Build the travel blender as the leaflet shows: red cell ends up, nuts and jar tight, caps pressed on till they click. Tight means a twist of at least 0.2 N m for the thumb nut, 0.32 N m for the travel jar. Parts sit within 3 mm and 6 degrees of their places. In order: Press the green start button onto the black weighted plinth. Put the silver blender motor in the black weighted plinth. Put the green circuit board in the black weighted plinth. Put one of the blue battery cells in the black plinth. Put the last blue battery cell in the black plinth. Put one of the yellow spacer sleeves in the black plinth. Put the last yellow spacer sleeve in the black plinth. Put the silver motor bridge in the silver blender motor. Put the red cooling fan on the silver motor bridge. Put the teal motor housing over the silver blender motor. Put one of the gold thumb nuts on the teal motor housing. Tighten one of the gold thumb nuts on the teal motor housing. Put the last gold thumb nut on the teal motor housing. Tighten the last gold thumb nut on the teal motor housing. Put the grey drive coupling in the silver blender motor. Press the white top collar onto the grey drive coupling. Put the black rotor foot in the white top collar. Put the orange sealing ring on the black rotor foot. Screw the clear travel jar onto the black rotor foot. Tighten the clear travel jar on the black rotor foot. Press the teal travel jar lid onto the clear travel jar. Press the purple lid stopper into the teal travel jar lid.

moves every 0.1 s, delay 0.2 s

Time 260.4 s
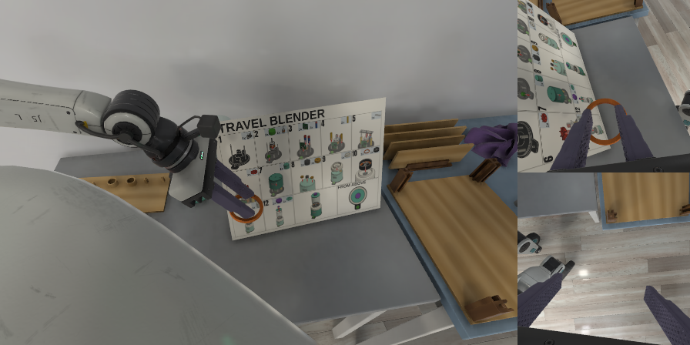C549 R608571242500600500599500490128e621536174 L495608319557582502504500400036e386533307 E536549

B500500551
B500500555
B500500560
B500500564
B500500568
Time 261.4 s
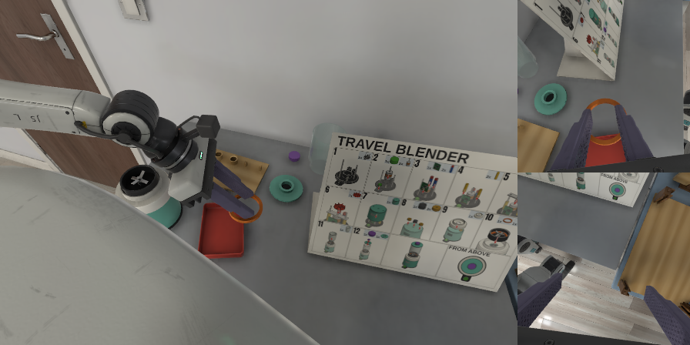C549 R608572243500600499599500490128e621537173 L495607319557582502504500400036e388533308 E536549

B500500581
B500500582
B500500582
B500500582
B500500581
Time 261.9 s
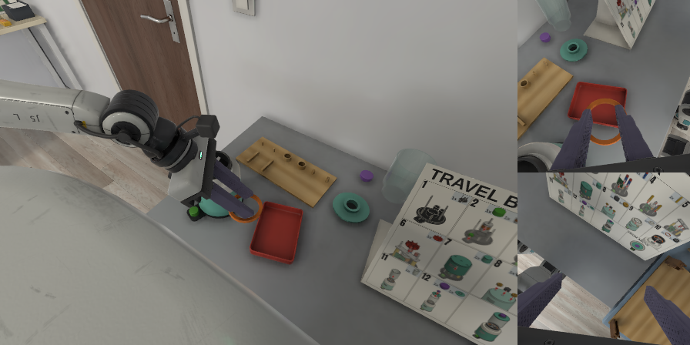C549 R608572243500600499599500490128e621537172 L495608320557582502504500400036e388533308 E536549

B500500580
B500500578
B500500576
B500500574
B500500571
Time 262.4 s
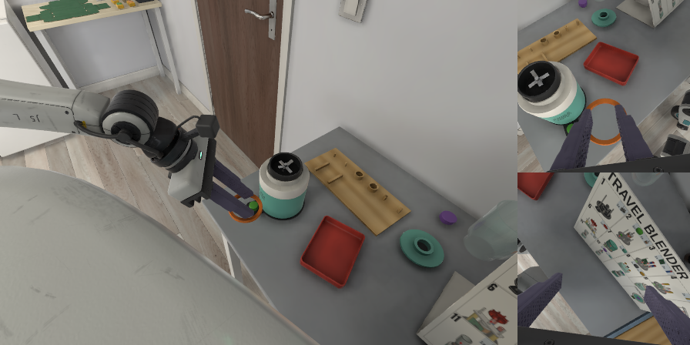C549 R608572243500600499599500490128e621537173 L495607320557582502504500400036e387533308 E536549

B500500567
B500500562
B500500558
B500500554
B500500550
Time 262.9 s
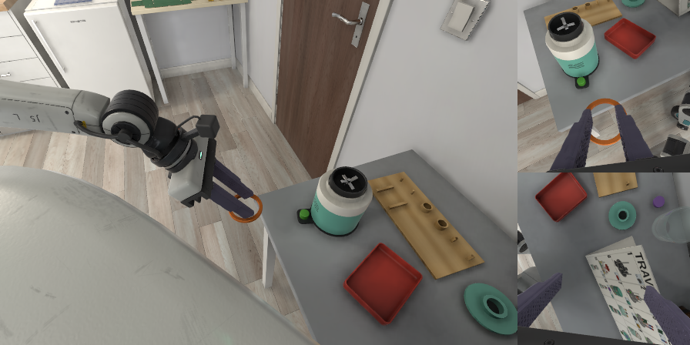C549 R608571243500600499599500490128e621537174 L495607319557582502504500400036e387533307 E536549

B500500544
R500500499 B500500538
L501500500 B500500533
B500500527
B500500521
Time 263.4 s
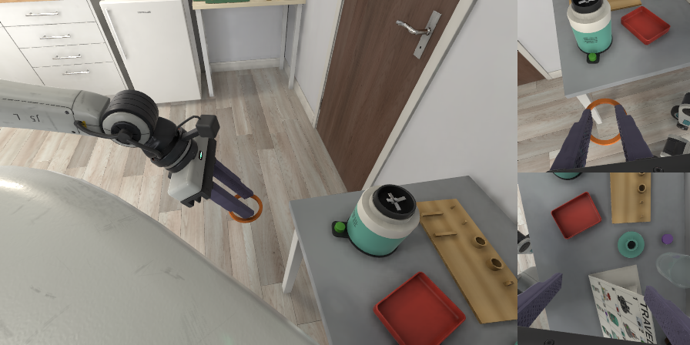C549 R608571243500600499599500490128e621537175 L495608319557582502504500400036e386533306 E536549

B500500515
R500500499 L501500500 B500499509
hold
hold
hold
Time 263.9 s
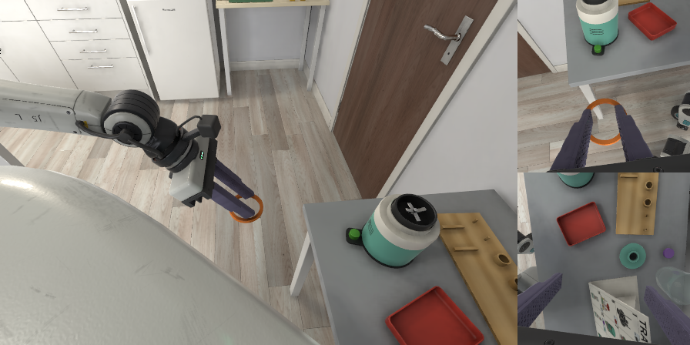C549 R608571242500600500599500490128e622536176 L495608319557582502504500400036e385533306 E536549

hold
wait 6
E491500
E469500
E438500
E406500
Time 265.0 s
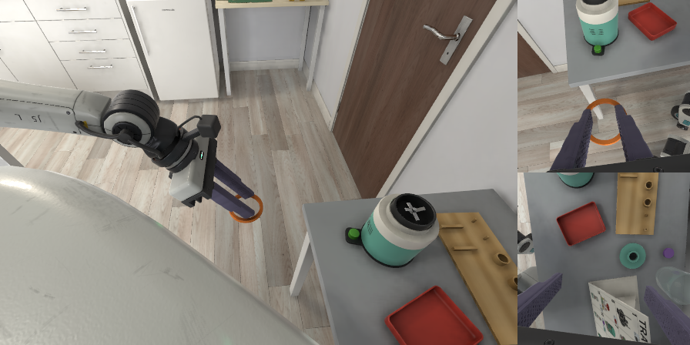C549 R608571243500600500600500490128e622536177 L494608320557582503505500400036e384533305 E536549

E380500
E364500
E358500
E365500
E383500
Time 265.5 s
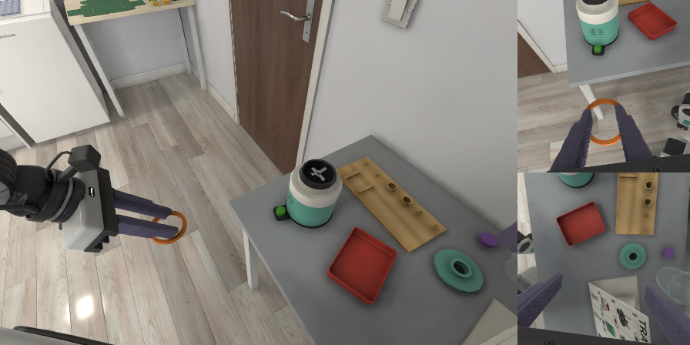C549 R587571294500600500592500540128e632536244 L451608305548582530553500415036e362533239 E506549

E412500
E446500
hold
hold
hold
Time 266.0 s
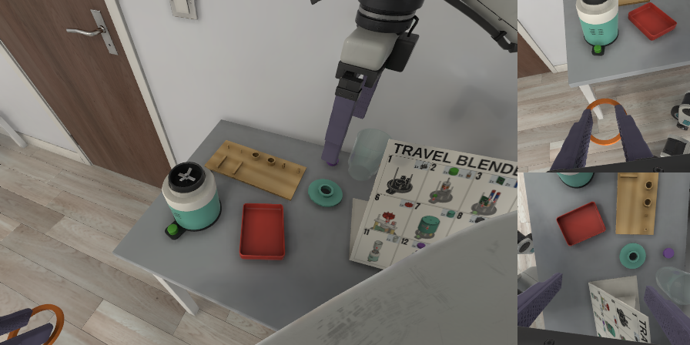C549 R535571332500600500553500585128e600536315 L416608264523582552592500460036e380533159 E472549

hold
hold
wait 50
L503499507500502500500
L507499516500504500500
L514498529500507500500
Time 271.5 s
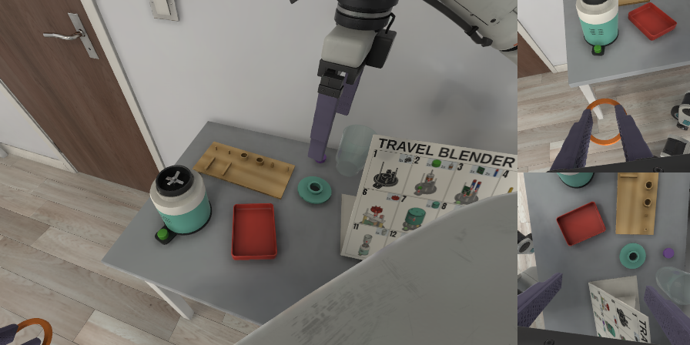C549 R531571333500600500550500587128e597536319 L415608262521582553593500463036e382533155 E470549

L519496541500510500500
L522496549500512500500
L524496552500513500500
L524495552500513500500
L524494552501512500500e502513565
